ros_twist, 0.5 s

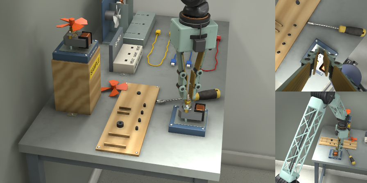R 680 -298 100, 0 0 -100, -89 -45 0, 17. Camera 623 938 841, 15 -84 -52, -98 -19 2

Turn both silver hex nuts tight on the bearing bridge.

twist: {linear: {x: -0.001, y: 0.000, z: 0.001}, angular: {x: 0.00, y: 0.00, z: 0.00}}
gripper: {position: 0.000}
